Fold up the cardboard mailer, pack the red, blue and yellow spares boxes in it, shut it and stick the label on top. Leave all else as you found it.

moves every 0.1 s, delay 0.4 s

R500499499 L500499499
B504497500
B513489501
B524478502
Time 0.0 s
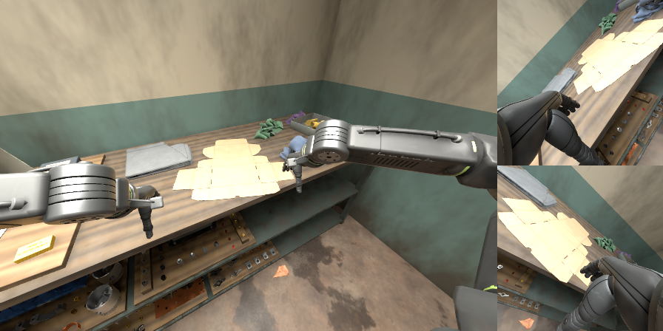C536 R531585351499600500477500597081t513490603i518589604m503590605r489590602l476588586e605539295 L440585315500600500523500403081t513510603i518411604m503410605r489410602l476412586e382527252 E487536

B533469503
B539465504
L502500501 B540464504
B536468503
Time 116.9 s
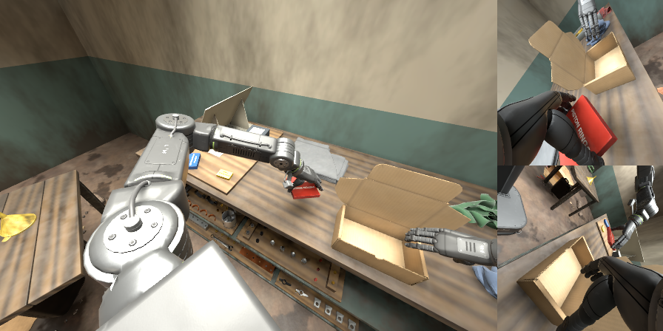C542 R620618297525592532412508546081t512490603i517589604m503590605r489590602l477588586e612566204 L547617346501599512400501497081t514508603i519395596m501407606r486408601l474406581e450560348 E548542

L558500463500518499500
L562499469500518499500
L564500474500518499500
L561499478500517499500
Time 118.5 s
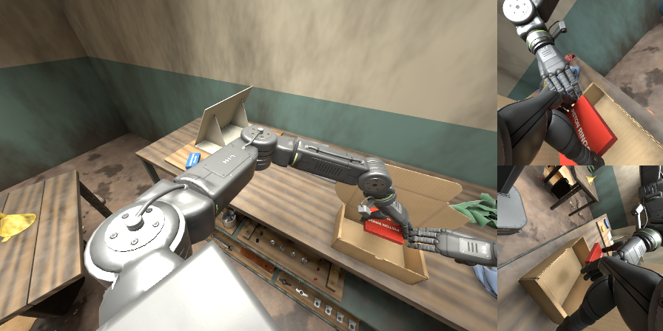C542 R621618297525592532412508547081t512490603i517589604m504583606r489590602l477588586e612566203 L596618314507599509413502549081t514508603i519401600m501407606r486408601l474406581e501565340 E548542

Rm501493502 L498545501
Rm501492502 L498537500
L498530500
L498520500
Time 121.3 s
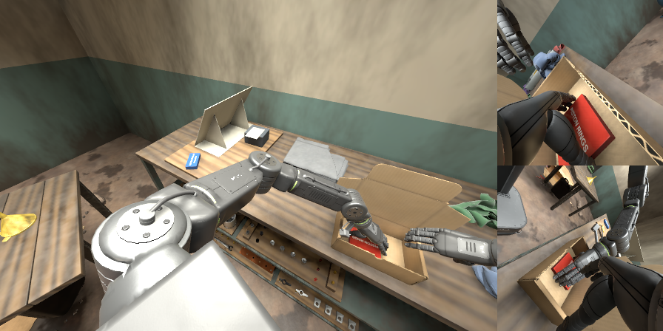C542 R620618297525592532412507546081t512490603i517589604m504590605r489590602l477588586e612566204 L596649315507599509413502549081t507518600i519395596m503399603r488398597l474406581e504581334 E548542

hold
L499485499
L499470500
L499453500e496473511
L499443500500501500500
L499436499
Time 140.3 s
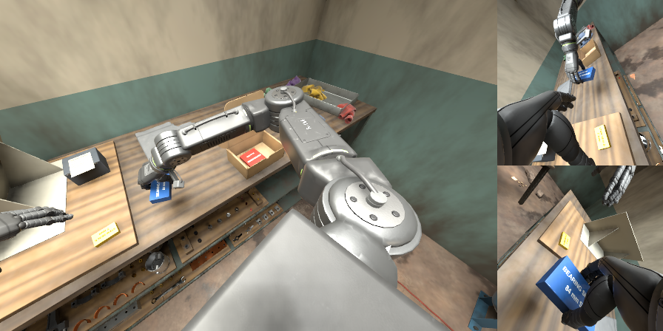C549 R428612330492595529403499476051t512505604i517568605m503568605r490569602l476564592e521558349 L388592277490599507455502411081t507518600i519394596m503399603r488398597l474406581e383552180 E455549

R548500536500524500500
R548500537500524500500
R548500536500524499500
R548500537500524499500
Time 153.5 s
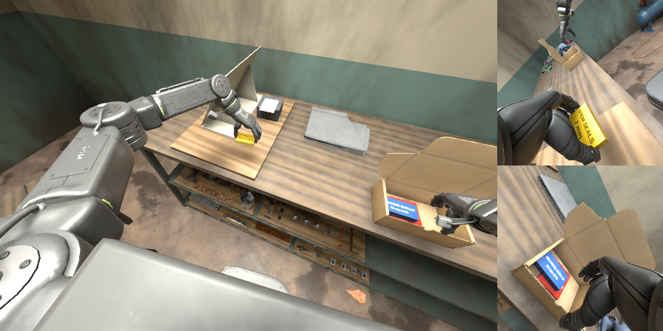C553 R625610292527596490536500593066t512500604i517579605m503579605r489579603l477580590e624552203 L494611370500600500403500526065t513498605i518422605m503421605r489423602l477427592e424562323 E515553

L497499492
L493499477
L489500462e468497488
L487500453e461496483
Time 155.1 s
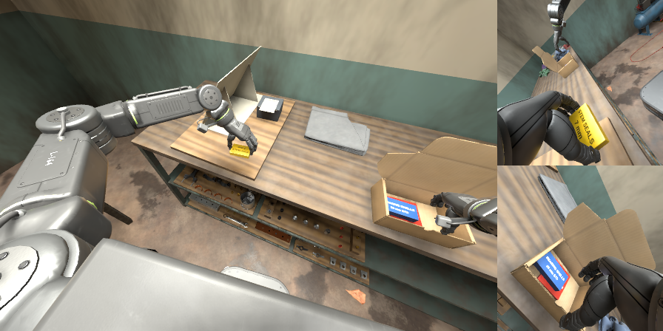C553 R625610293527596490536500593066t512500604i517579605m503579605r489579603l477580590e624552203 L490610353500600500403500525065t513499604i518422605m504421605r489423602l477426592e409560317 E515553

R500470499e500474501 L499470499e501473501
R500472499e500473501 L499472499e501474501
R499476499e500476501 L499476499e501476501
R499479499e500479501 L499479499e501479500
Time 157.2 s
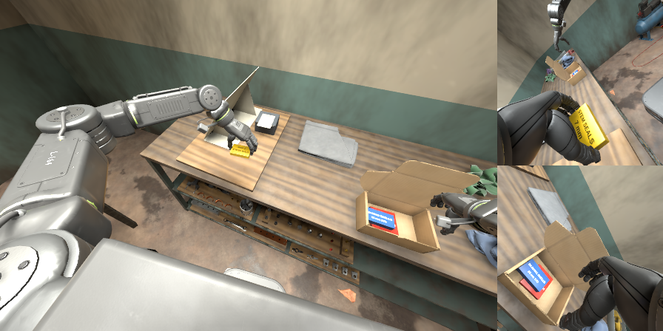C553 R625609292528595490536500593066t512500604i517579605m503579605r489579603l477580590e624552203 L491611352501600500403501526065t513499604i518422605m504421605r489423602l477426592e410560316 E515553

L500499499 B499447492
B498443491
B498439490
B498437489
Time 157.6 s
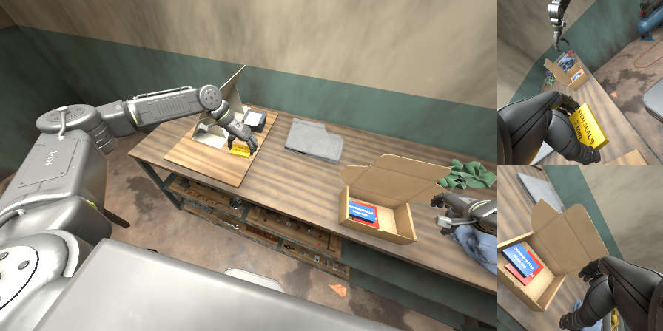C553 R625610292528596490536500593066t512500604i517579605m503579605r489579603l477580590e622552204 L490611352500600500403500526065t513499604i518422605m504421605r489423602l477426592e407560317 E515553

B498436490
B498436490
B498437490
B498440490
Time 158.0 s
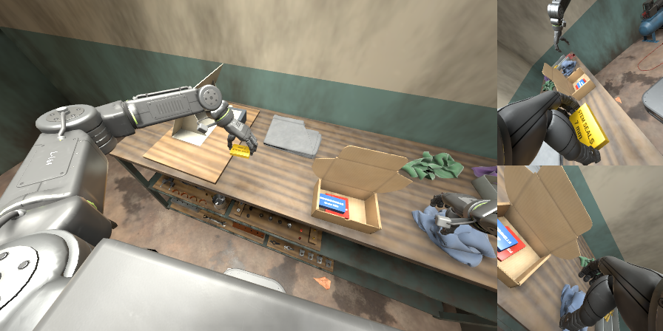C553 R625610292528596490536500593066t512500604i517579605m503579605r489579603l477580590e624552203 L490611352500600500403500525065t513499604i518422605m504421605r489423602l477426592e410560316 E515553

B499443491
B499446491
B499451492
B499458493
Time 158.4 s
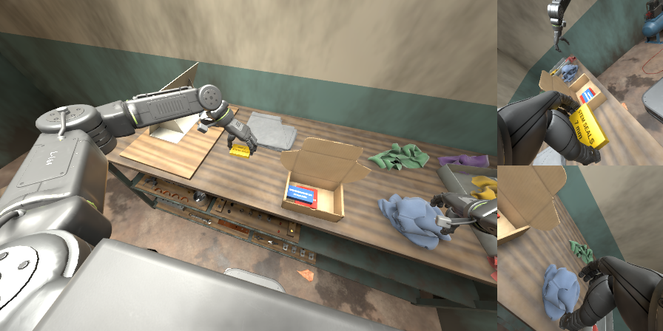C553 R625610292527596490536500593066t512500604i517579605m503579605r489579603l477580590e620552204 L490611352500600500403500525065t513499604i518422605m504421605r489423602l477426592e405560317 E515553

B499465494
B499471495
Lt502476499i498514500m500507499 B499479497
B500487498
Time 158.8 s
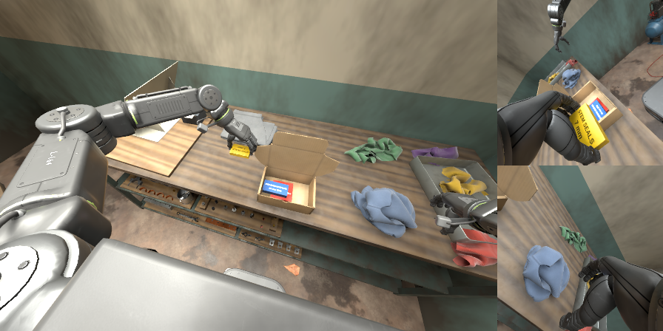C553 R624610293527596490536500593066t512500604i517579605m503579605r489579603l477580590e620552204 L490610353500600500403500525065t513499604i518422605m504421605r489423602l477426592e406560317 E515553

hold
hold
hold
Lt499475499
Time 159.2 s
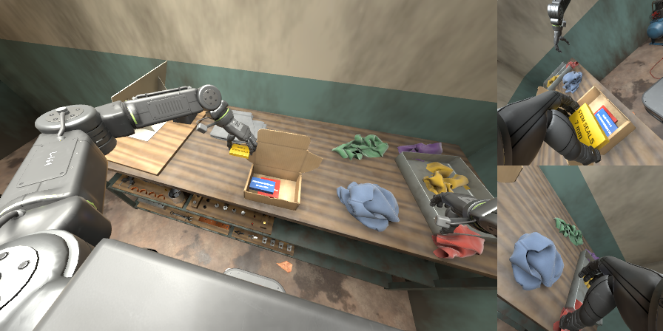C553 R624610293527596490536500593066t512500604i517579605m503579605r489579603l477580590e622552204 L489610353500600500403500525065t513499604i517422605m504422605r489423602l477426592e407560317 E515553

hold
hold
hold
hold
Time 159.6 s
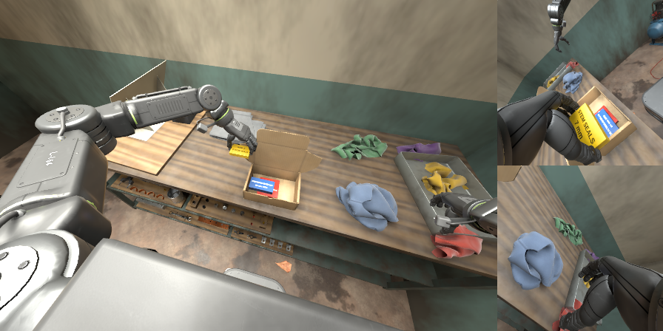C553 R625610292528596490536500593066t512500604i517579605m503579605r489579603l477580590e624552203 L490611352500600500403500525065t514499605i517422605m504422605r489423602l477426592e410560316 E515553

hold
L507481497500493500500
L515462495500485500500
L522451494500479500500
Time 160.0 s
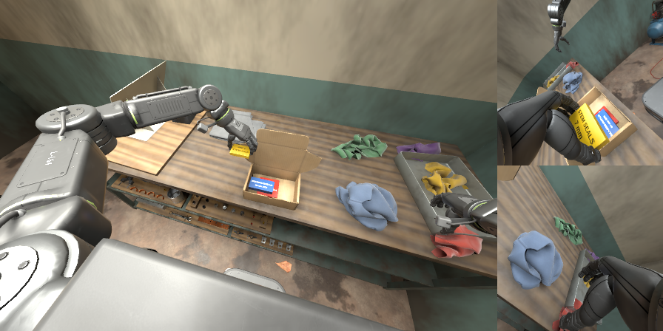C553 R625610292527596490536500593066t512500604i517579605m503579605r489579603l477580590e623552203 L490610353500600500403500525065t513499605i517422605m504422605r489423602l477426592e409560317 E515553

L523452493500478500500
L524462493500478499500e505477503
L524472494500478499500e508479504
L525485494500477499500e511482505
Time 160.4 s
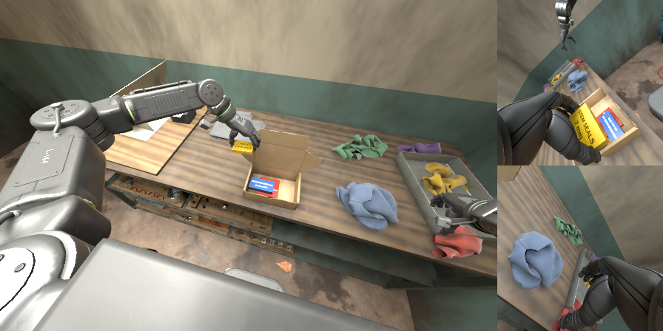C553 R625610292528596490536500593066t512500604i517579605m503579605r489579603l477580590e624552203 L493603352500600500401500515065t513499605i517422605m504422605r489423602l477426592e409558316 E515553

L525494494500477500500
L525500493500478500500
L525503493500478499500
L524507492500478499500t499476499
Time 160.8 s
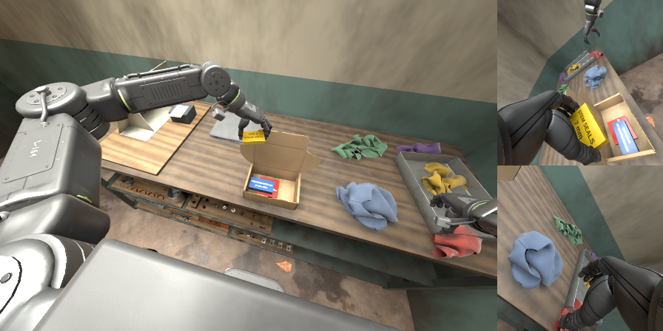C553 R625610292527596490536500593066t512500604i517579605m503579605r489579603l477580590e624552203 L502591350500600500401500489065t513499605i517422605m504422605r489423602l477426592e411550318 E515553

L524509493500477499500
L524514493500477500500
L525517493500477499500
L524522493501478499500
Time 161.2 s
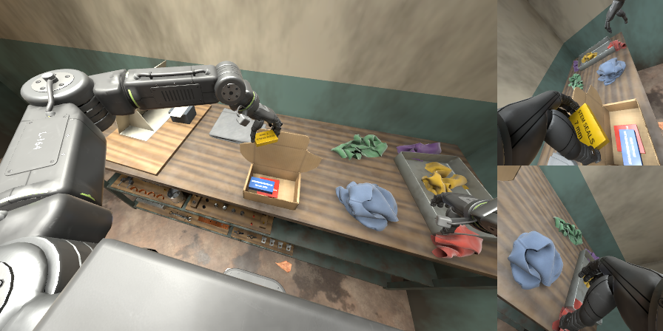C553 R625610292527596490536500593066t512500604i517579605m503579605r489579603l477580590e623552203 L512591348500600500408500460065t513499605i517422605m504422605r489423602l477426592e417545321 E515553

L524525493501478499500
L523531494501478500500e537512508
Re500499501 L523536494500477500500
L523542494500477500500
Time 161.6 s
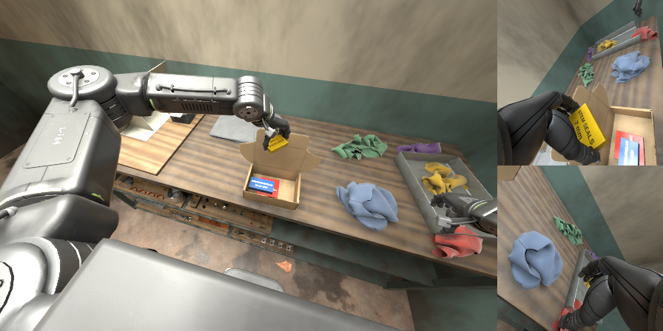C553 R625610292527596490536500593066t512500604i517579605m503579605r489579603l477580590e623552203 L519596346500600499420499440065t512499605i517422605m504422605r489423602l477426592e424545323 E515553

L523546493500477499500
L522553493501478499500
L521557494501478500500
L520560494501479500500
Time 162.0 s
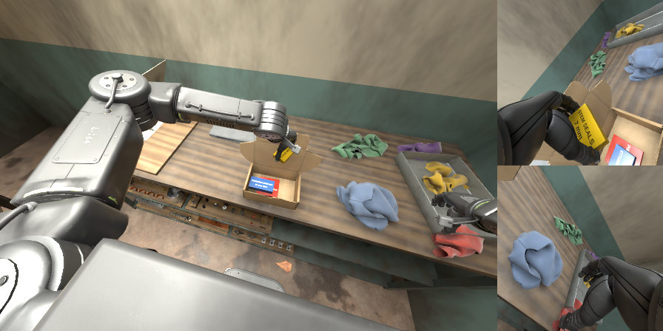C553 R625609292527596490536500593066t512500604i517579605m503579605r489579603l477580590e623552203 L529609345500600499442499419065t512499605i517422605m504422605r489423602l477426592e440550327 E515553

L518558494501481500500
L511541495501487500500
L504522497
hold
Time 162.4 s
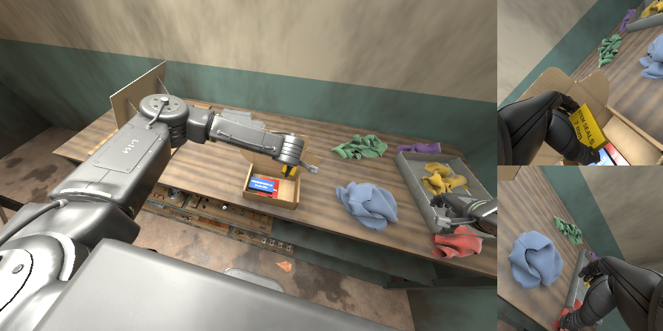C553 R624610292527596490536500593066t512500604i517579605m503579605r489579603l477580590e623552203 L536625343500600500462500408065t512499605i517422605m504422605r489423602l477426592e450560327 E515553

hold
hold
L499499499
L500511498t501476499i500513501e504503498
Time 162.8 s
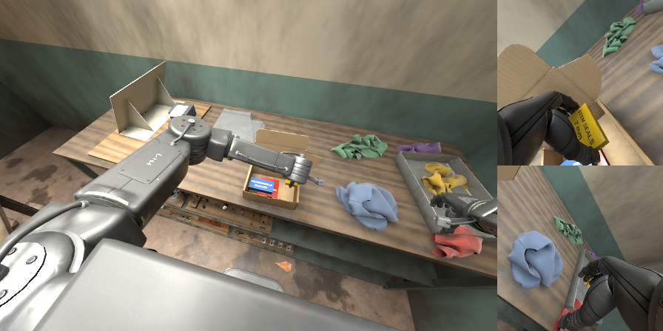C553 R624610292527596490536500593066t512500604i517579605m503579605r489579603l477580590e623552203 L539639342500600500475500403065t512499605i517422605m504422605r489423602l477426592e460571324 E515553

L500531496e508515494
L499548496500499500500e510524490
L499554497
L499551498
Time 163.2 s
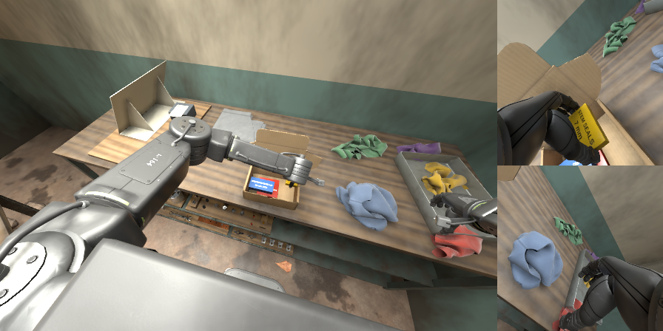C553 R624610292527596490536500593066t512500604i517579605m503579605r489579603l477580590e623552203 L540639342500600500475500403065t512499605i517422605m504422605r489423602l477426592e461572323 E515553

L498546499
L498539498
L498531499
L499521499
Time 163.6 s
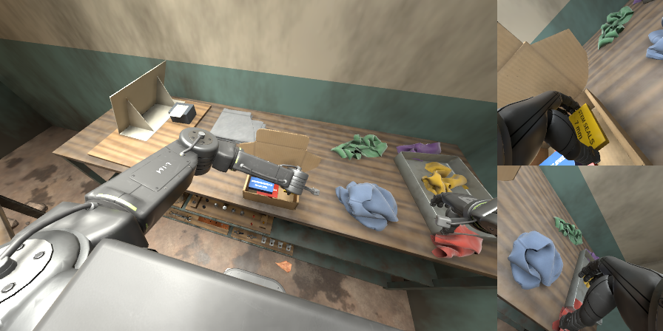C553 R624610292527596490536500593066t512500604i517579605m503579605r489579603l477580590e623552203 L540654341500600500476500403065t512499605i518422606m504421605r490423602l477426592e464578321 E515553

Lt502476499m499506500
L499504499
hold
hold
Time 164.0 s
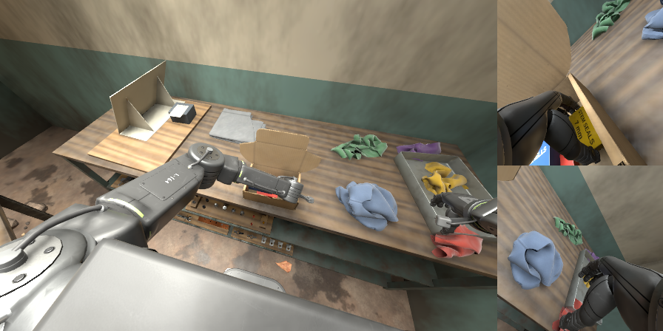C553 R624610292527596490536500593066t512500604i517579605m503579605r489579603l477580590e623552203 L540667341500600500476500403065t512499605i518422606m504421605r490423602l477426592e467587316 E515553

Lt501482500i499510500m500505500
Lt500494500i500503500m500502500r500501500l500499500
Lt500501500i500499500m500499500r500499500
Lt500501500i500499500r500498500
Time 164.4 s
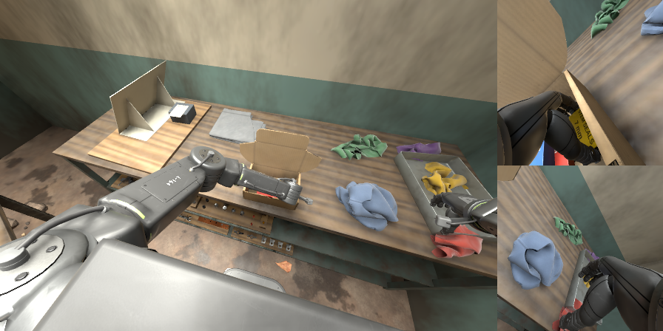C553 R624610293527596490536500593066t512500604i517579605m503579605r489579603l477580590e623552203 L540669341500600500476500403065t512499605i518422606m503421605r489423602l477426592e467589315 E515553

Lt500501500i500498500m500498500r500498500l500498499
Lt500502500i500498500m500497500r500497500l500497499
Lt500504500i500495500m500493500r500493500l500493497
Lt500505500m500492500r500493500l499491496
Lt500503500
Li500499500m500496500
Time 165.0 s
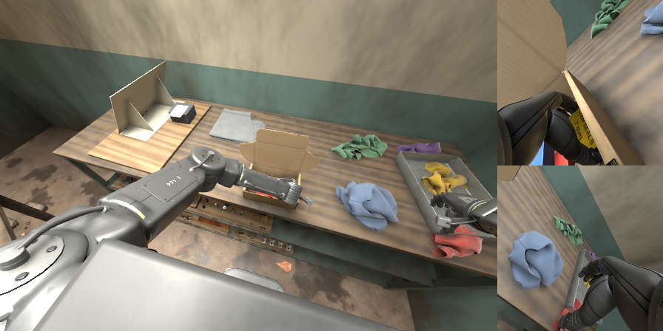C553 R624610293527596490536500593066t512500604i517579605m503579605r489579603l477580590e623552203 L540669341500600500476500403069t512502604i518420605m503420605r489422602l477425592e467589315 E515553

L499497500m500498501e501496501
L499486500e498489506
L499471500m500501500e494481511
L499454499m500503500e490474515
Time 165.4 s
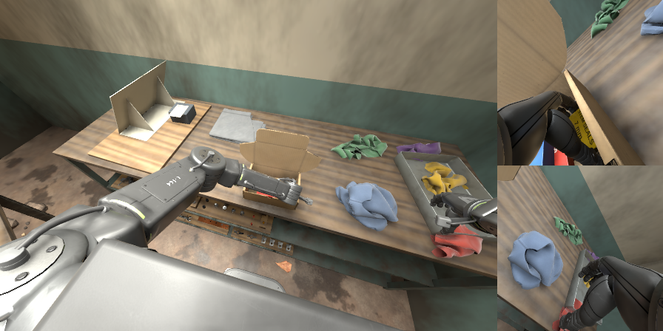C553 R624610293527596490536500593066t512500604i517579605m503579605r489579603l477580590e623552203 L540669341500600500476500403080t512507604i518415605m503413605r489414602l477419589e467589315 E515553

L498443499e488468517
L499437499e488466516
L499438499e490466514
L499455499
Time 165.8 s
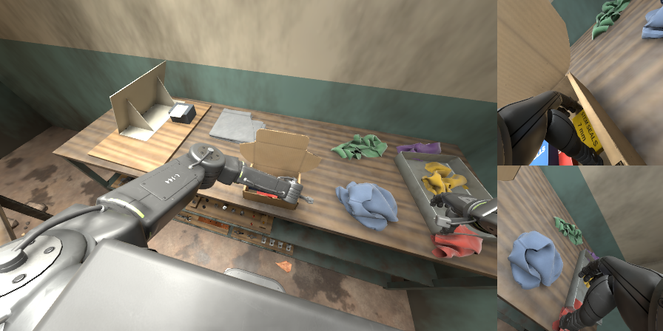C553 R624610293527596490536500593066t512500604i517579605m503579605r489579603l477580590e623552203 L540665341500600500476500403081t512507604i518415605m503412605r489414602l477417589e466586317 E515553

hold
hold
hold
hold
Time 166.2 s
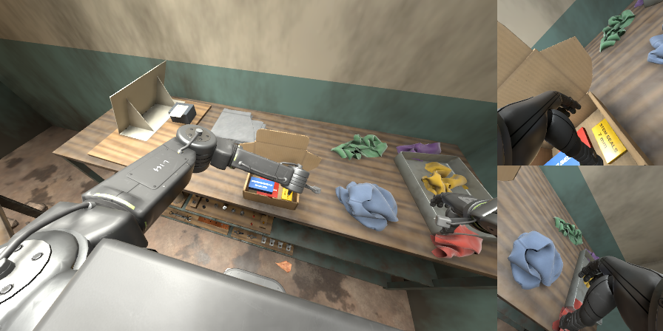C553 R624610292527596490536500593066t512500604i517579605m503579605r489579603l477580590e623552203 L540643341500600501476501403080t512507604i518415605m503414605r489414602l477417588e462573323 E515553

R483503506504494502500t500498500i500502500m500502500r500502500l500502499 Lt500496500i499503500m500502500r500503500l500503502
R467508513508488505500t500493500i500507500m500507500r500508500l500506497 Lt500491500i499508500m500508500r500508500l500508503
R456511518511483507500t500490499i500507500m500511500r500510500l500506497 Lt500488500i500511500m500512500r500512500l500511503
R453512519511481507500i500505500r500508499l500506497 Lt500489500i500511500m500512500r500512500l500509502
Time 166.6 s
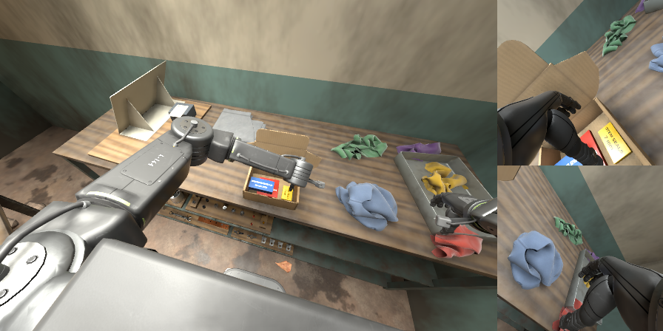C553 R624610292527596490536500593066t512500604i517579605m503579605r489579603l477580590e623552203 L540640341500600500476500403080t512507604i518415605m503414605r489414602l477417588e461572323 E515553

R454512519512481507500i500504499m500504500l499504498 Lt500497500i500505500r500507500
R454513519512481508500 Lt500490500i500504500m500502500r500505500l500501500
R455512519512481508500 Lt500498500i500501500m500502500r500502500l500501500
R456512519512481508500 Lt500496500i500504500m500504500r500503500
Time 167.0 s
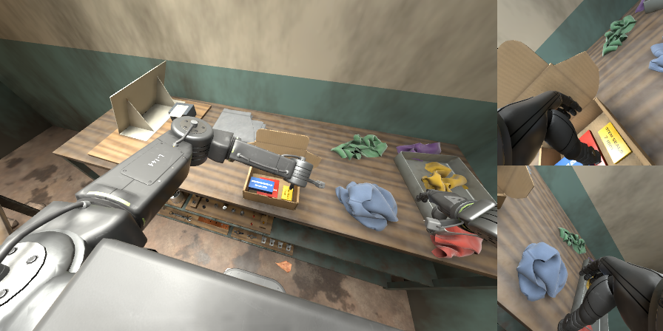C553 R616612296524597499526495597079t512494604i517585605m503585605r489586603l477584588e624553205 L540640341500600500476500403064t512498605i517423606m503421605r489422602l477425591e461572323 E515553

R457512519512481508500 Lt501490499i500506500m500505500
R457512518512481508500 L496497500500500498500t500499500i500501500m500502500
R457512518512481508500 L479487505499500492500t500495499i500503499m500503499
R457512518513481508500 L460476509499501486500t500505500i500499500m500500499
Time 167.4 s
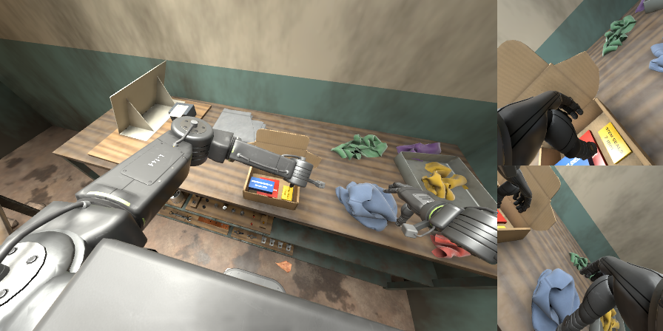C553 R599617305513597518502481598081t512490603i517587605m503589605r489590602l476587586e625554210 L540640341500600500476500403048t512490605i518429606m503429605r489430602l477430592e462572323 E515553

R456512519512481508500 L444467512499501481500m500499500e418486505
R455512519512481507500 L439463513499501479500m500499500e410484497
R456512518512481507500e497525530 L438463512499500478500e409484487
R457513518512481508500 L439463512498500478500
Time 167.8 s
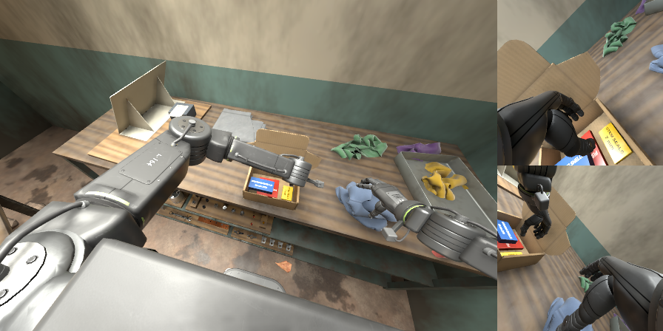C553 R586621311500595531486469594081t512490603i517587605m503589605r489590602l476588586e625557216 L538639341502600500476501403040t513486604i518433605m503433605r489432602l477430592e458572324 E515553

R458512518512481508500 L440464512498501478500
R457512519512481508500 L441465512498501479500
R460511518511483506500 L445467511499501481500
R467512516509486505500 L450470510499501482500
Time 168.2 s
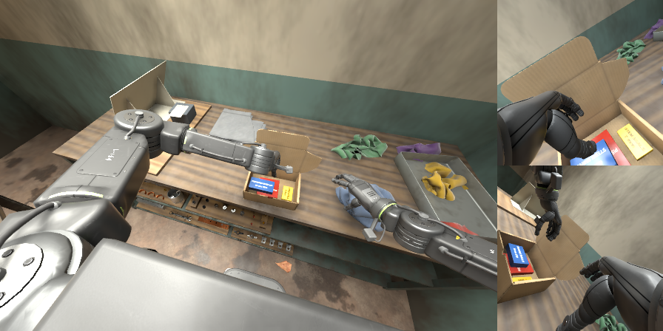C553 R570625319482588544467452582081t512490603i517587605m503589605r489590602l476588586e625566228 L518626346529596499476506403044t513489604i518432606m503432605r489432602l477430592e422566321 E515553

R471512515508488505500 L453472510499500483500e455485463
R469513517509487506500 L450471511499500482500
R466512518510487507500 L450471511499500482500
R473508513508490505500 L463478508500500486500
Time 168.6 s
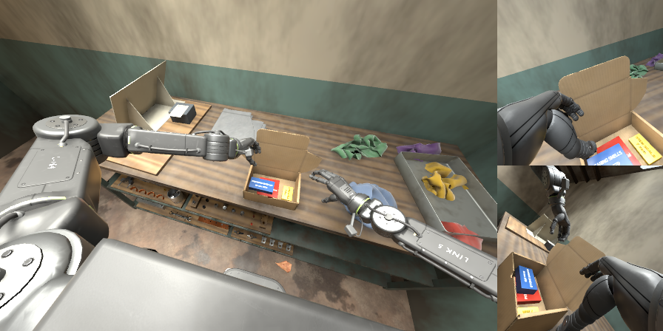C553 R554629325464580548455439565081t512490603i517587605m503589605r489590602l476588586e617589229 L500614350550586497477510403044t513489604i517432606m503432605r489432602l477430592e398562308 E515553

hold
hold
L501498499
hold
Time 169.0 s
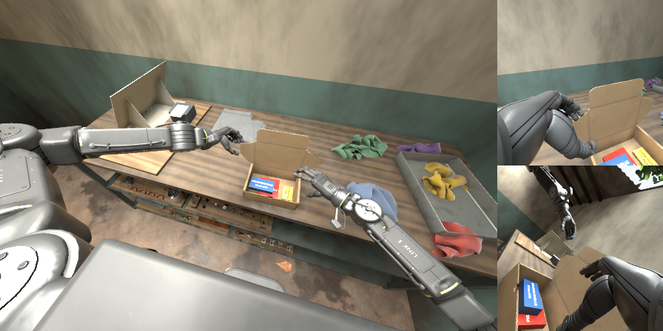C553 R545633331452573549450432553081t512490603i517587605m503589605r489590602l476588586e604606230 L486605354565576496479513403044t513489604i517432606m503432605r489432602l477430592e388558298 E515553

hold
hold
hold
hold
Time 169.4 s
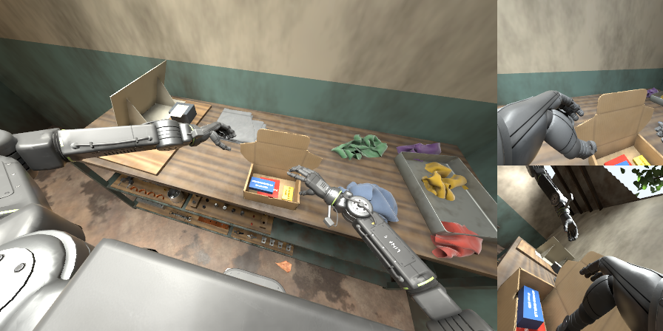C553 R541634332448570549450428548081t512490603i517587605m503589605r489590602l476588586e600611232 L481602355570571497480515403044t513489604i518432606m503432605r489432602l477430592e385556294 E515553

R502500500 L501500499
hold
hold
hold
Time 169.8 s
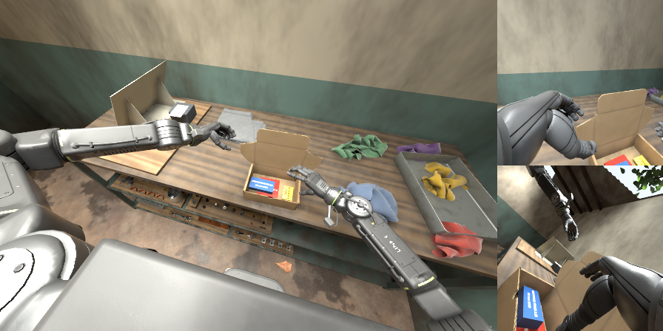C553 R541634332448570549450429548081t512490603i517587605m503589605r489590602l476588586e600610232 L481602355570571497480515403044t513489604i518432606m503432605r489432602l477430592e385556294 E515553

hold
hold
hold
hold
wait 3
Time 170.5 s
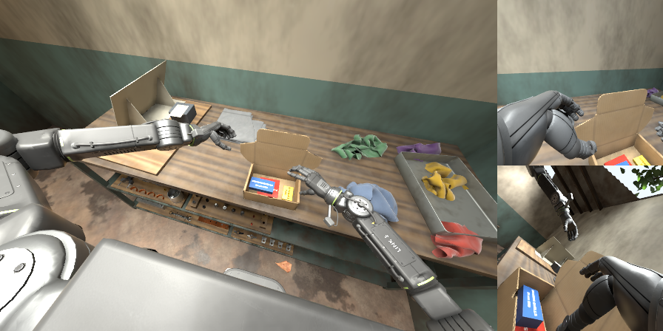C553 R541634333448570549450429548081t512490603i517587605m503589605r489590602l476588586e600611232 L481602355570571497480515403044t513489604i518432606m503432605r489432602l477430592e385556294 E515553

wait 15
L502499498
L504499498500501500500e502505502
L506499498e502512501
L506499498e503519500
L505499498e501522497
L502499499e500523495
L498499499e500523493
L495500499e499520492
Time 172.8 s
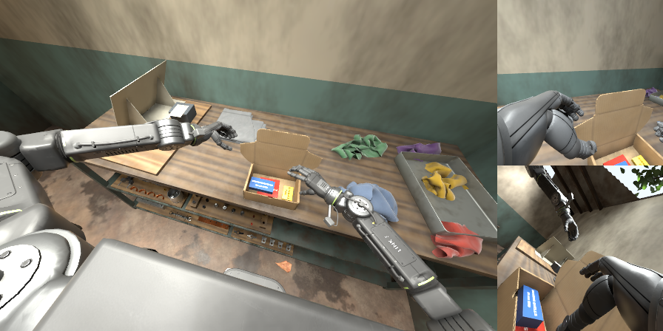C553 R541634333448570549450429548081t512490603i517587605m503589605r489590602l476588586e600611232 L483602355570571496479515403044t513489604i518432606m503432605r489432602l477430592e385558294 E515553

L494500499500499500500e499516492
Le499512494
L498500499
hold
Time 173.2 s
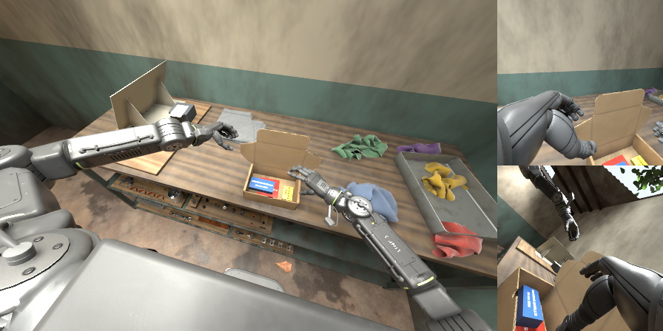C553 R541634333448570549450429548081t512490603i517587605m503589605r489590602l476588586e599611232 L483602355570571496479515403044t513489604i518432606m503432605r489432602l477430592e385565293 E515553

hold
L500499499
hold
hold
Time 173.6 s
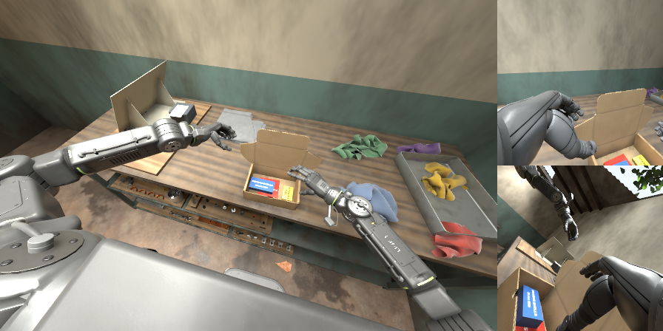C553 R541634333448570549450429548081t512490603i517587605m503589605r489590602l476588586e599611232 L482603355570572496480514403044t513489604i518432606m503432605r489432602l477430592e385570290 E515553

R502502506 L509500509
R503505513 L518501519500500501500
R505507519 L525503529
R506508521 L526504533
R506508521e486507518 L526505533
R505507519 L524505530
R503504512 L517503521
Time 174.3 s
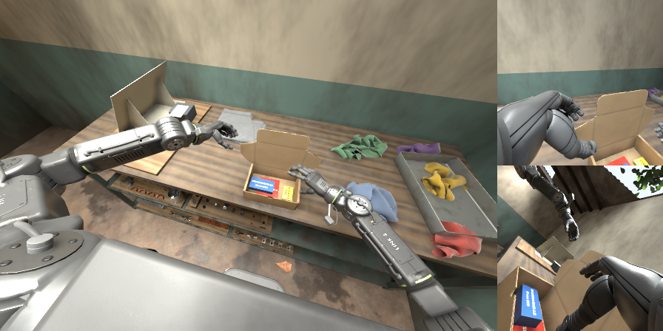C553 R542635335448570549449428548081t512490603i517587605m503589605r489590602l476588586e599611234 L484603358570572496480514403044t513489604i518432606m503432605r489432602l477430592e387572293 E515553

L509501511
R501500501
hold
hold
